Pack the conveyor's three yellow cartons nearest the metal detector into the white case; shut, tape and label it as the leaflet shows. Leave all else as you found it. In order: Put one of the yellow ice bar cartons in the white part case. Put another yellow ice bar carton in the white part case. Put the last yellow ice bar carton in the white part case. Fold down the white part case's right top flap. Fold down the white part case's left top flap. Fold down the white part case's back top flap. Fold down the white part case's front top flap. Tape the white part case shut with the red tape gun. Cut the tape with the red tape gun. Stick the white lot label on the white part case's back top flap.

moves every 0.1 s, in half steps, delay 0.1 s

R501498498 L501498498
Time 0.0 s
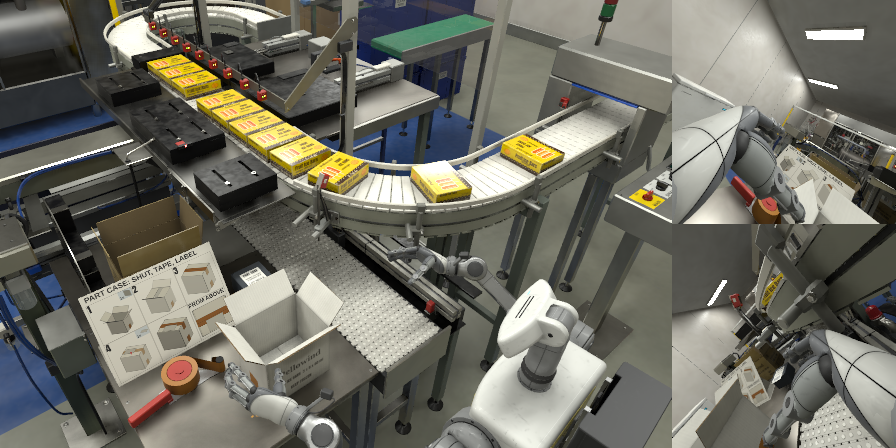C538 R552779549411515456454491589104t509490633i525612635m507613635r489613631e669822511 L453759434460518590587540530104t509510633i525388635m507387635r489387631e498803321

R497498476
R487498442
R482498421
R481498418e488520476
R486498439
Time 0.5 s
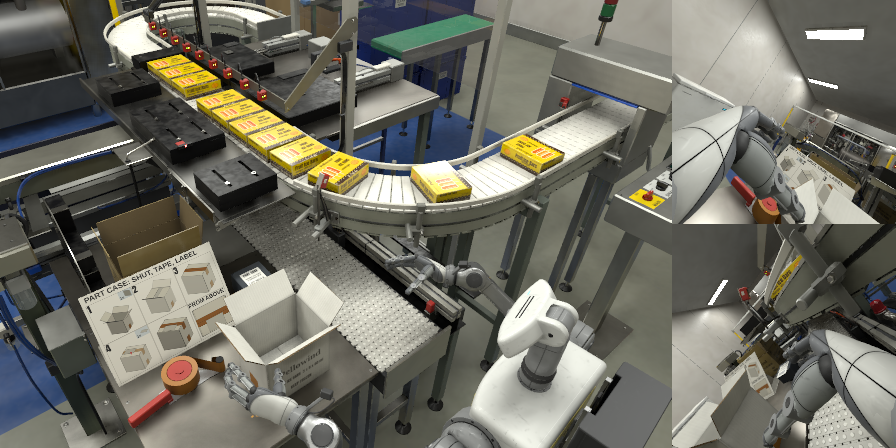C538 R549779537411515456455491589104t509490633i525612635m507613635r489613631e670823508 L453759434460518590587540530104t509510633i525388635m507387635r489387631e498803321

R493498470
hold
R501498498
L503498499
hold
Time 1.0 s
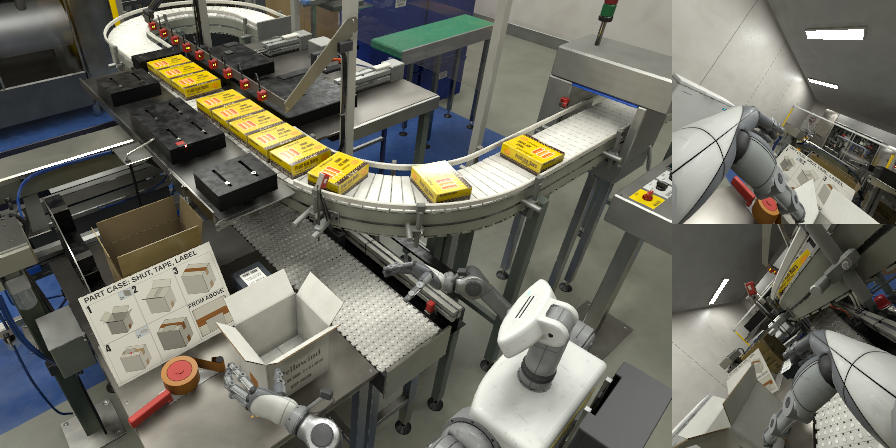C538 R547779531411515456455491589104t509490633i525612635m507613635r489613631e668826505 L453759434460518590587540530104t509510633i525388635m507387635r489387631e498803321

hold
hold
hold
R504498497
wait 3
R503496499 L503496499
R503488499e499488502 L503488499e499490502
R503476499e500476500 L503476499e499478502
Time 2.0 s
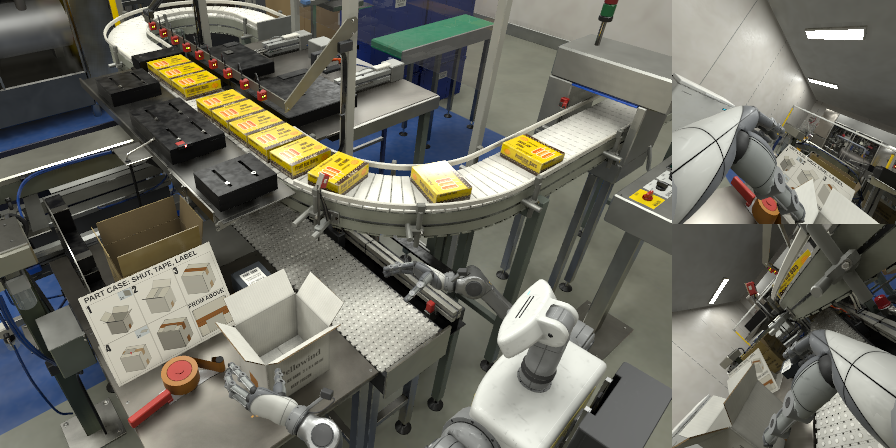C538 R547778531411515456454491589104t509490633i525612635m507613635r489613631e668826506 L453758434461518590587540530104t509510633i525388635m507387635r489387631e498803321

R501466498e498466499 L501464498e502466501
R501458498e497460501 L501456498e499460502
R502448501e496456507 L503450499e494454504
R502446501e495456509 L503448499e491454504
R501452498e497458505 L503452499e496458504
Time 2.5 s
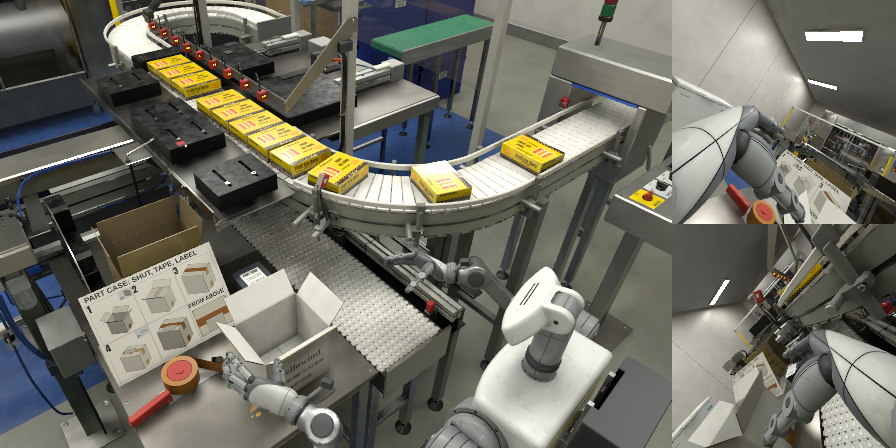C538 R547767531411515456454491589104t509490633i525612635m507613635r489613631e668817506 L453747434461518590587540530104t509510633i525388635m507387635r489387631e498794321

R501456498e500460500 L501456498e499460502
R503458499e498458499 L501458498e499460502
R503460499e501460498 L503460499e499460502
R503460499e500460500 L503460499e499460502
R503460499e498460499 L503460499e499462502
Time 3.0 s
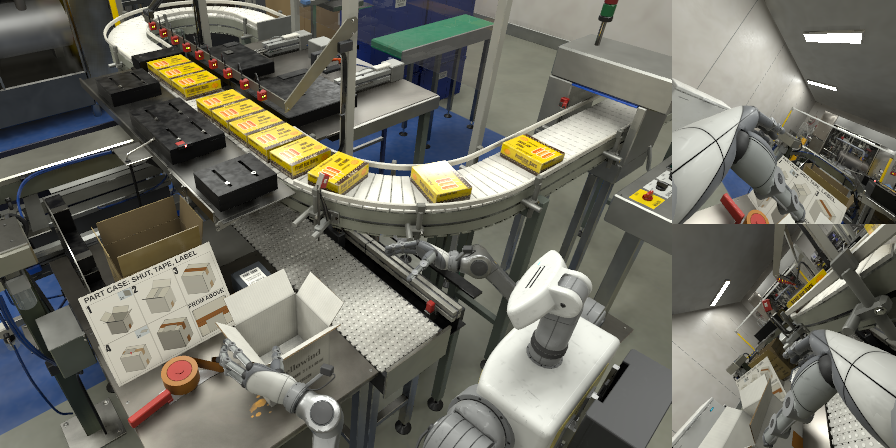C538 R547756531411515456454491589104t509490633i525612635m507613635r489613631e668805507 L453736434460518590587540530104t509510633i525388635m507387635r489387631e497782321

R501458498e497460501 L503458499e499460502
R501460498e498460499 L503460499e501462503
R503458499e498460499 L501458498e499460502
R503458499e500460500 L501458498e499460502
R503458499e499458502 L503458499e499460502
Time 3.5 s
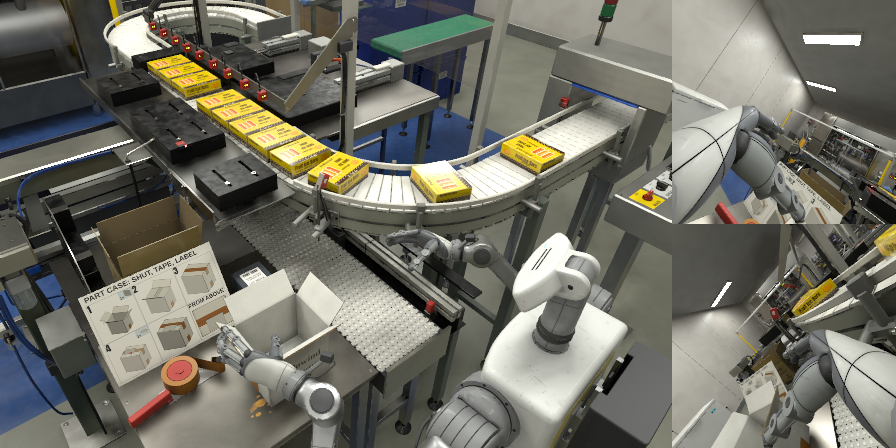C538 R547745531411515456454491589104t509490633i525612635m507613635r489613631e668794507 L453725434460518590587540530104t509510633i525388635m507387635r489387631e497771321

R503458499e497458501 L503458499e499460502
R503458499e497460501 L503458499e499460502
R501458498e497460501 L501458498e499460502
R501458498e497460501 L501458498e499460502
R503460499e498460499 L503460499e501462503
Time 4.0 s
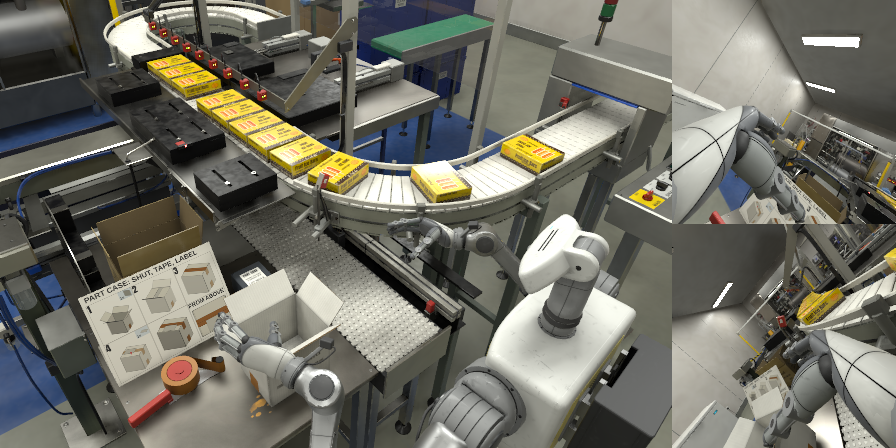C538 R547734531411515456454491589104t509490633i525612635m507613635r489613631e668783507 L453714434460518590587540530104t509510633i525388635m507387635r489387631e497760321

R503468499e503462495 L503468499e506466501
R503480499e504472493 L503478499e507476499
R503490499 Le503488499
hold
hold
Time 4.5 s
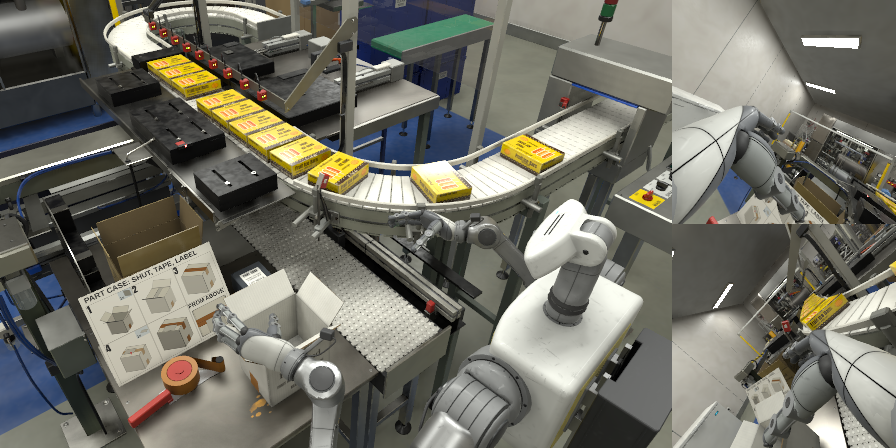C538 R547728531411515456455491589104t509490633i525612635m507613635r489613631e668775505 L453708434460518590587540530104t509510633i525388635m507387635r489387631e499753321

hold
hold
hold
Rt500497499i500505498m500502499
Rt499488495i500514493m500510495r500505497
Rt498479488i500524484m500517489r500515491
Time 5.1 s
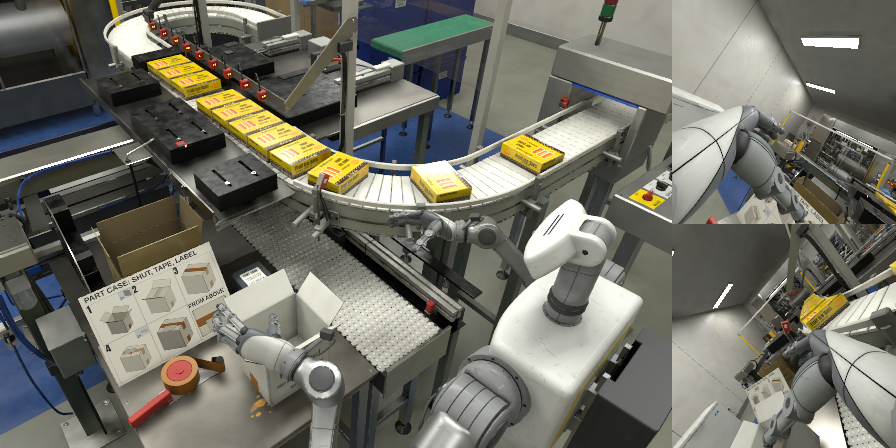C538 R547728531411515456455491589104t509488633i525615634m507614635r489613631e668775506 L453708434460518590587540530104t509510633i525388635m507387635r489387631e498752321

Rt498476485i500522483m500524482r500522485
Rt498483487i500514486m500520482r500521483
Ri500508490r500512489
Rt500497496i500504495m500505495r500507493
Rr500505495
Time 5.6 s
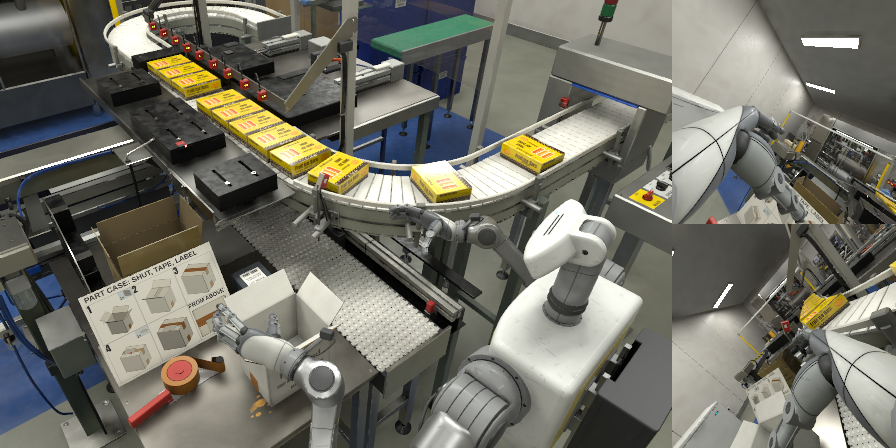C538 R547728531411515456455491589104t506462616i525641613m507642613r489639612e668775506 L453708434460518590587540530104t509510633i525388635m507387635r489387631e498752321

R501496498499500502500t500501501i500500501m500499501r500499501
R504482502481492515500t500505503i500496505m500495505r500495505
R510464507460484529500t500504503i500495505r500495505
R514454512451482535500t500504503i500494506m500495505r500496504e464526473
R514452512447480534500t500502501i500498501m500499500e454530468
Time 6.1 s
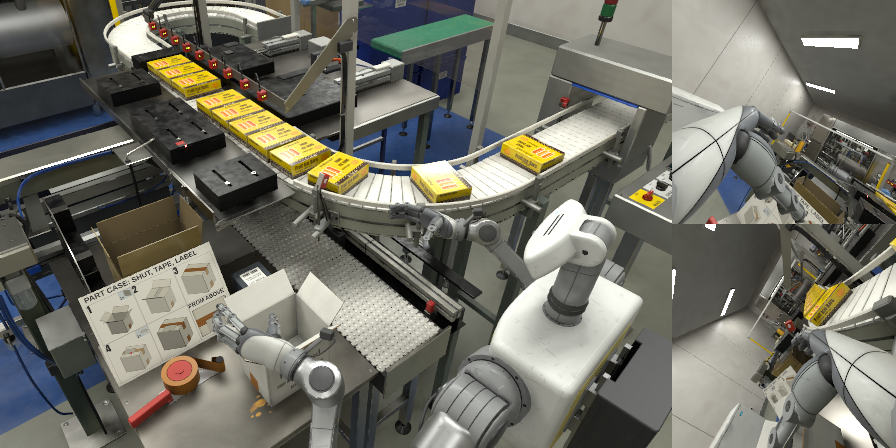C538 R548722531414494449448501586104t506465618i525638617m507638617r489637614e667777504 L453708434460518590587540530104t509510633i525388635m507387635r489387631e498752321

R514454512446478531500t499509505i500494503m500498501
R515456514444478530500t500501500i500498501m500498502
R517460515443478527500t499505503i500495503m500497502
R516462517444478523500t500497497i500501500m500499501
R517462520443478520500t500497498
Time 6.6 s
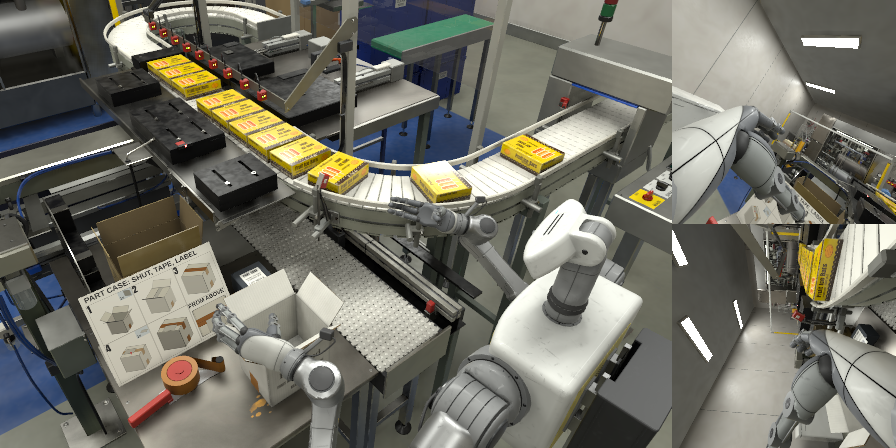C538 R552710535431450447431523568104t507470621i525633620m507635619r489635616e656782498 L453708434460518590587540530104t509510633i525388635m507387635r489387631e499752321

R519462521443478520500
R518466522441478519500
R515468523440478517500
R514470525441478515500
R515472528442478513500
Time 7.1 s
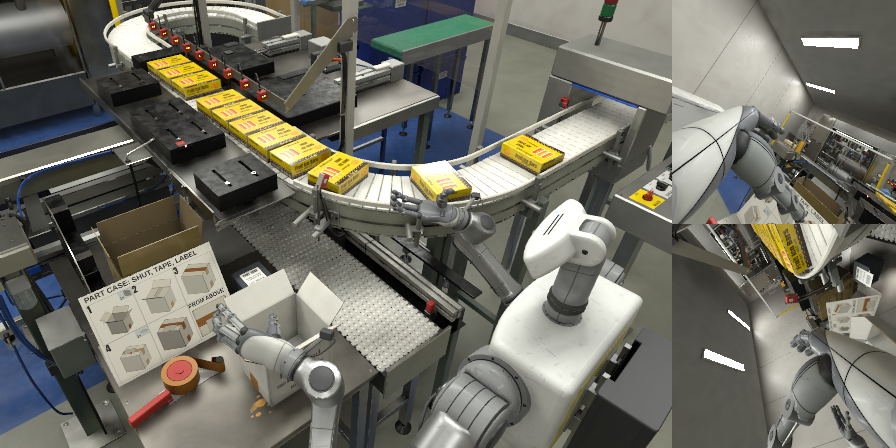C538 R557698543453415477413540530104t506467619i525634620m507635620r489635616e651783497 L453708434460518590587540530104t509510633i525388635m507387635r489387631e499752321

R514474530440480512500
R514474530440480512500
R512476529441480510500
R511478530439482509500
R513480531437482509500
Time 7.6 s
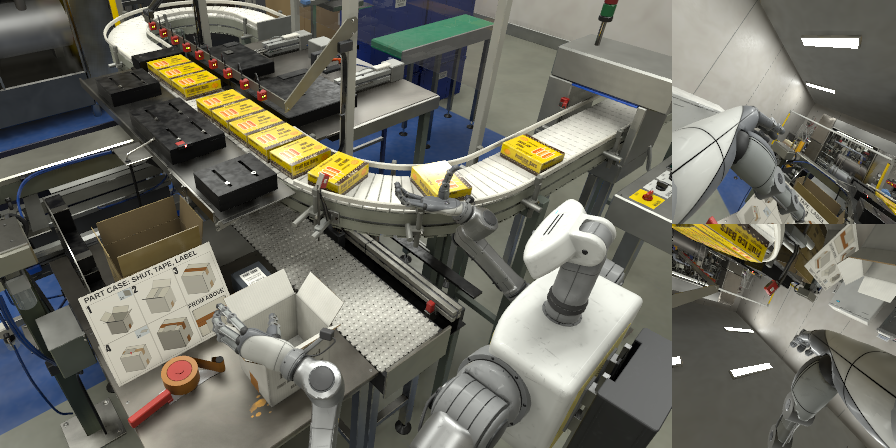C538 R561691553463409520407535489104t506467619i525634620m507635620r489635616e654781501 L453708434460518590587540530104t509510633i525388635m507387635r489387631e499752321

R513482531437484509500
R511484530437486509500
R511486532437486509500
R511488532437488509500
R511488530436490508500
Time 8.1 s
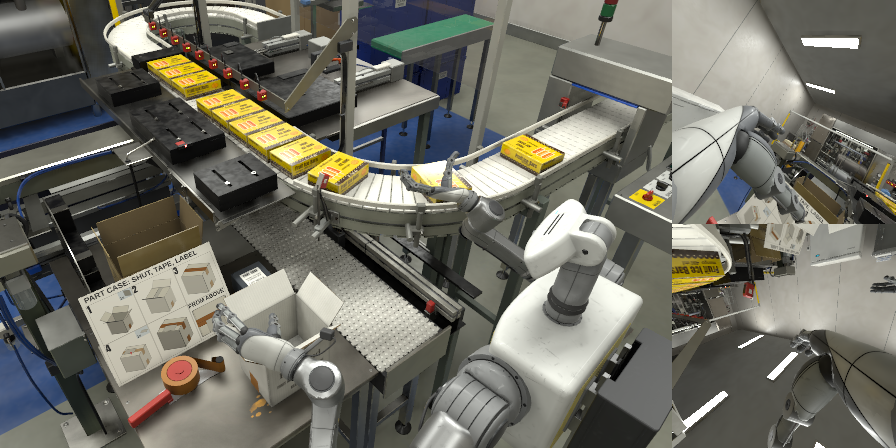C538 R563688564464431563409512461104t506467619i525634620m507635620r489635616e669768515 L453708434460518590587540530104t509510633i525388635m507387635r489387631e499752321

R511490530436494508500
R513492531436496508500
R513492531437498509500
R513492531436500510500
R514496530435504509500
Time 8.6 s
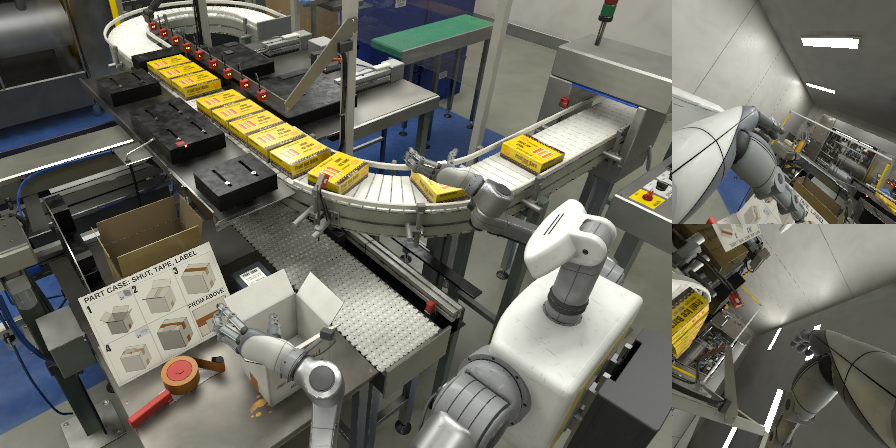C538 R566688575465476590411479459104t506467619i525634620m507635620r489635616e682746529 L453708435460518590587540530104t509510633i525388635m507387635r489387631e499752321

R515496528435506509500
R517496529436510510500
R520494528438514511500
R520496526438516511500
R521498524440518512500
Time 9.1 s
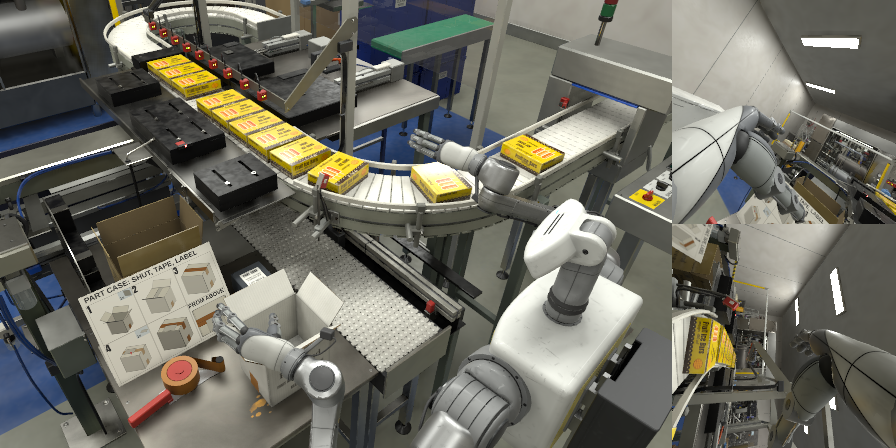C538 R571690584472529592412453489104t506467619i525634620m507635620r489635616e683730537 L453708435460518590587540530104t509510633i525388635m507387635r489387631e499752321

R523498525441524510500
R526498524441526510500
R527498523444530512500
R529498522446532513500
R531498518447536511500
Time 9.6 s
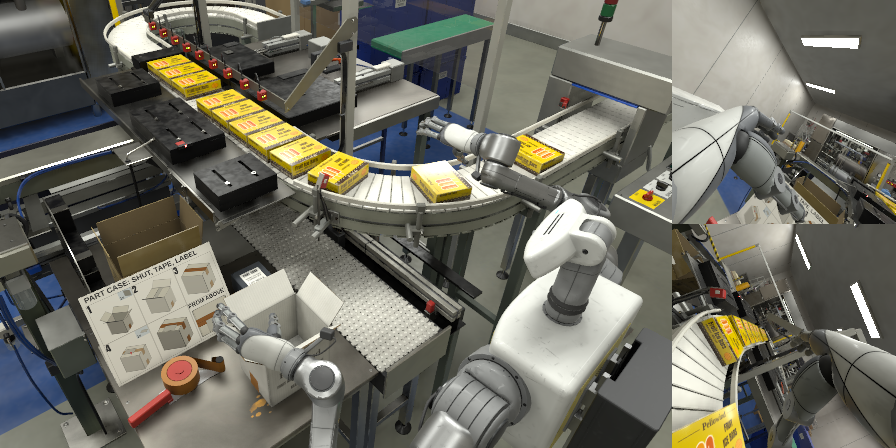C538 R578693590486572568421450537104t506467619i525634619m507635620r489635616e678719543 L453708435460518590587540530104t509510633i525388635m507387635r489387631e499752321

R532498516448538510500
R529498514456536507500
R526498511466532505500
R520496505476524503500
R514496503485516503500
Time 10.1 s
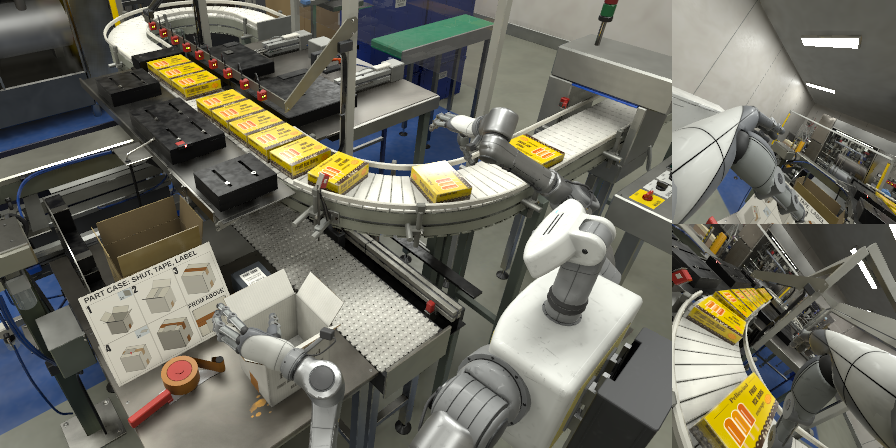C538 R586694593496593536443469576104t506467619i525634619m507635620r489635616e670712548 L453708435460518590587540530104t509510633i525388635m507387635r489387631e499752321

R508498502493510501500
R504498500
R501498498500500500500
R501498498
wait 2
B502499496
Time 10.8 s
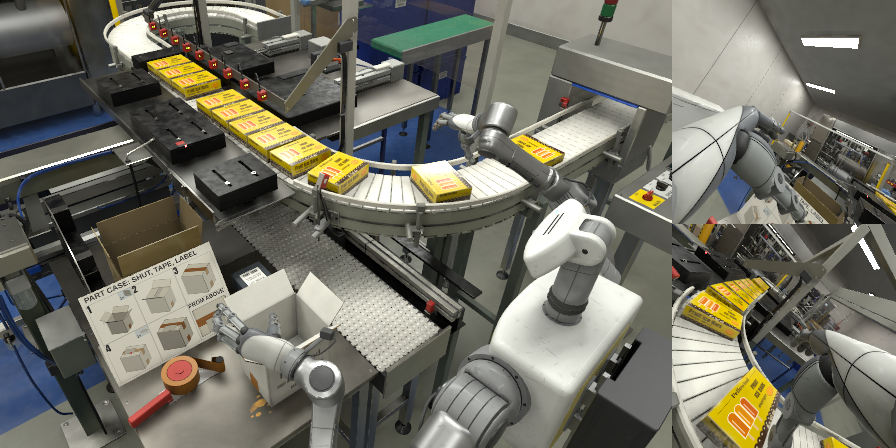C538 R587694594497595531448472581104t506467619i525634619m507635620r489635616e668711548 L453708435460518590587540530104t509510633i525388635m507387635r489387631e499752321

B508495483
B516491469
B518489464
B514492472
B507496487
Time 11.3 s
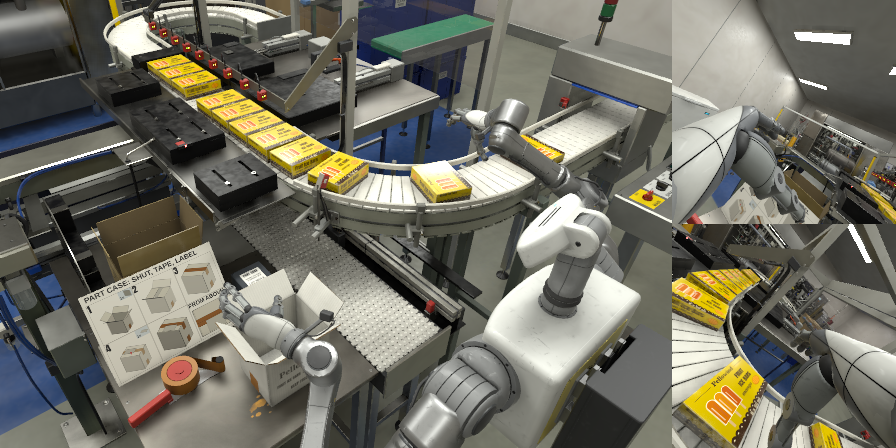C538 R600694601500595531455472585104t506467619i525634619m507635620r489635616e677711550 L455708453468518593589540523104t509510633i525388635m507387635r489387631e491752336

hold
hold
hold
hold
hold
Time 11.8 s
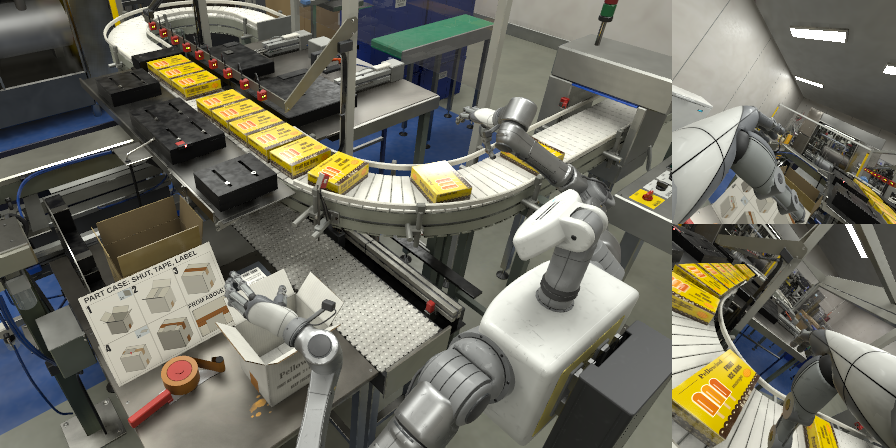C538 R605693602500595531457472586104t506467619i525634619m507635620r489635616e681711550 L456708457470518594589540521104t509510633i525388635m507387635r489387631e489752341

hold
hold
hold
hold
B501501500
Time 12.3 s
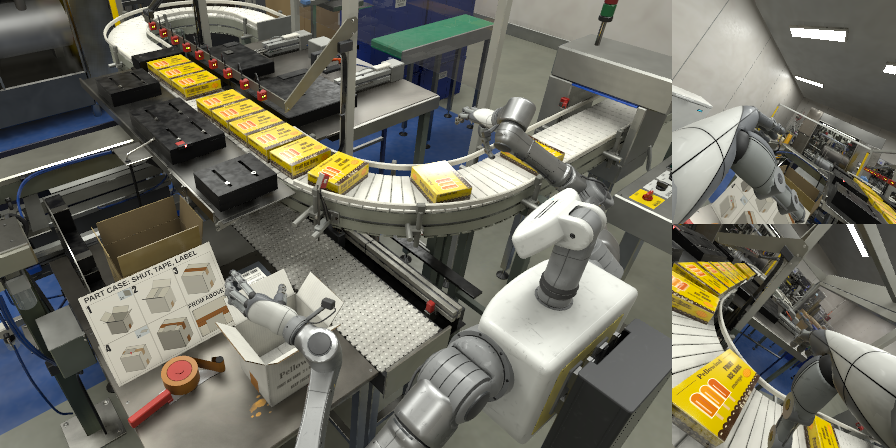C538 R605694603500595531457472586104t506467619i525634619m507635620r489635616e681711550 L456708458470518594589540521104t509510633i525388635m507387635r489387631e489752341

B507504501
B512507501
B511507501
hold
hold
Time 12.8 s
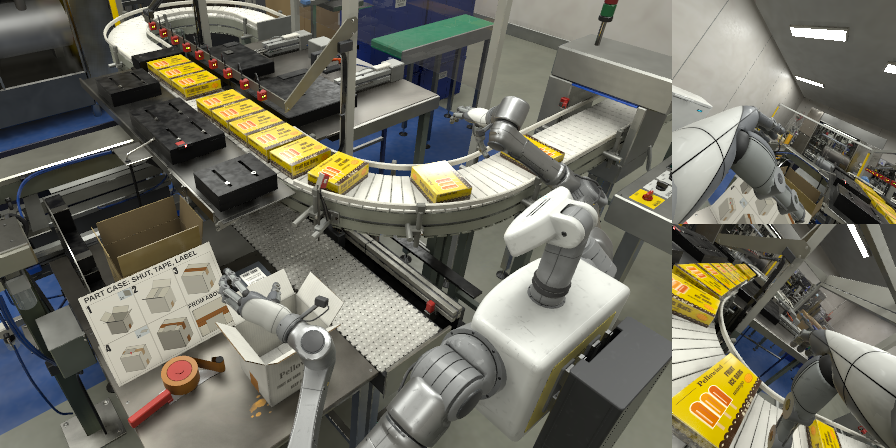C538 R599694605500595531456472586104t506467619i525634619m507635620r489635616e676711552 L451708460469518593589540521104t509510633i525388635m507387635r489387631e485752342

hold
hold
hold
hold
hold
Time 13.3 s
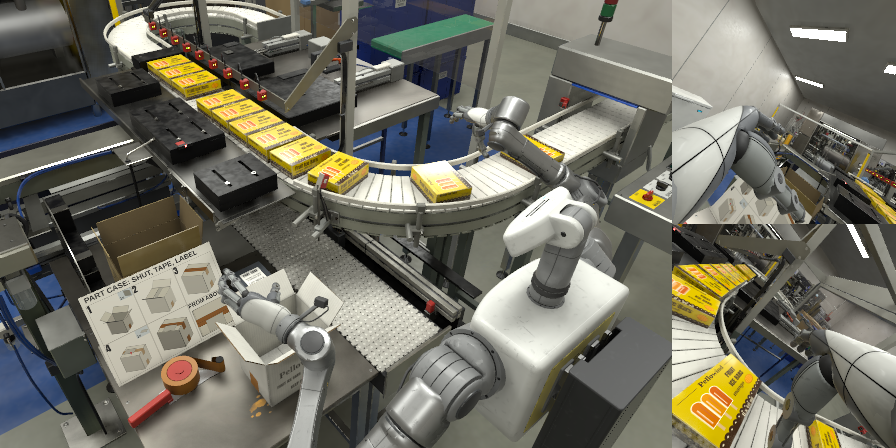C538 R600694605500595531456472586104t506467619i525634619m507635620r489635616e676711552 L452708459469518593589540522104t509510633i525388635m507387635r489387631e485752342

hold
hold
hold
R448508501498494495500t500498499i500502498m500502499r500502498 L476518508474504503500
R394516502498488490500 L448536518448506505500
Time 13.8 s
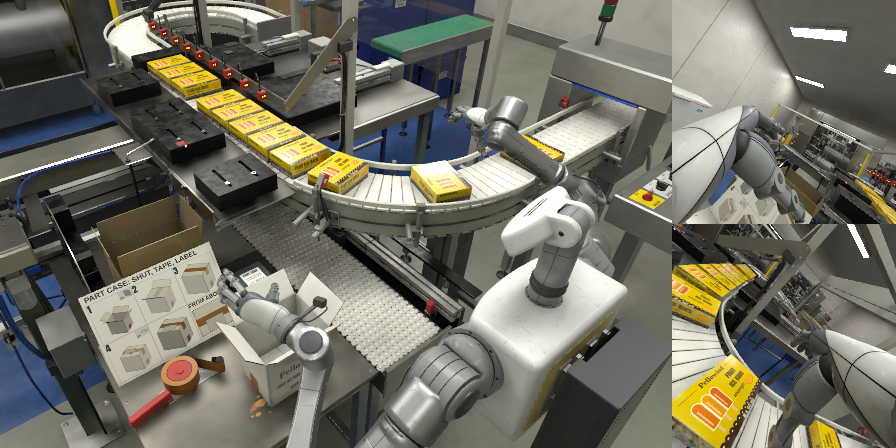C538 R600694605500595531456472586104t506467619i525634619m507635620r489635616e676711552 L451708459469518593589540522104t509510633i525388635m507387635r489387631e485752342

R369518503499484488500m500502499 L435546518438510507500e438362468
R371518502499484488500 L438546511437512509500e446354475
R377518500499484488500i500501500 L446540504439514509500e455354486
R379518499499484488500 L450538501439516509500e462360499
R378518501499484488500 L451540500440520508500e470370511
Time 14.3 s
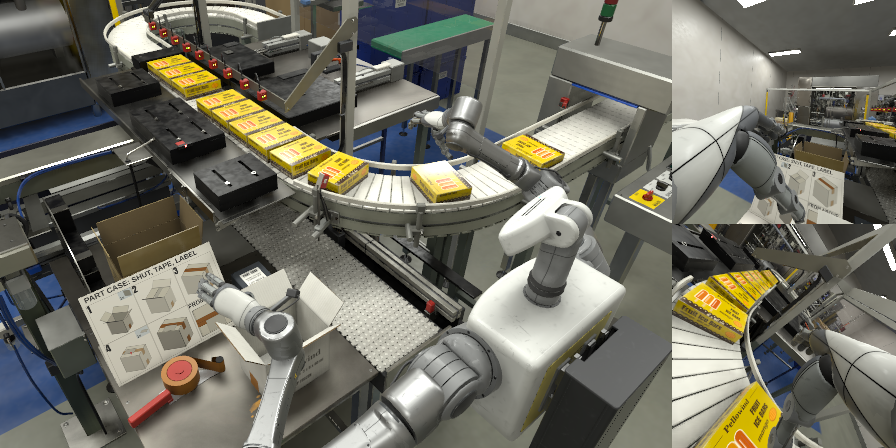C538 R568699606507595529443480580104t506465618i525636618m507637618r489637614e650708559 L436722463475561575586549489104t509510633i525388635m507387635r489387631e471719336

R376518502499484488500 L450540497442524509500
R376520502498484490500 L450538493444526510500
R377520500500484491500 L454536488444528508500
R378518501500484491500 L461534485445530506500
R380518502501484489500 L463534484448534505500
